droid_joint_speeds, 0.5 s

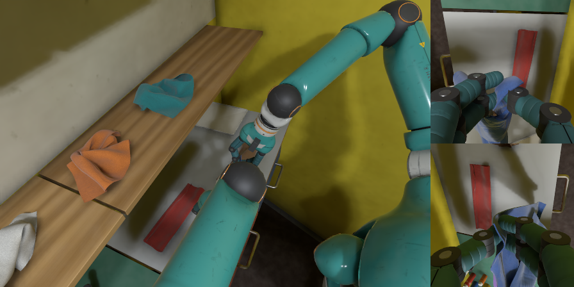R joints 141 69 -118 121 104 -51 -113, 447 -134 1106, 38 16 -91, -92 -7 -40, 0, tips 0 -6 146, 12 4 147, -12 4 148. L joints 124 56 -88 118 -85 76 90, 431 64 1112, 39 -2 -92, 92 4 39, 0, tips 0 3 146, 12 -7 147, -12 -4 147. Torso joints 482. Base. Camera 236 279 1659, 40 -58 -71, -86 -50 -7

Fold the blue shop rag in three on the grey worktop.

[0.00, -0.01, 0.01, -0.01, 0.03, -0.03, -0.03, 1.00, 0.000, 0.000, 0.000, 0.000, 0.000, 0.000, 0.000, 0.000, 0.000, 0.01, -0.01, -0.01, 0.02, -0.02, 0.00, 0.09, 1.00, 0.000, 0.000, 0.000, 0.000, 0.000, 0.000, 0.000, 0.000, 0.000, 0.000, 0.000, 0.000, 0.000]
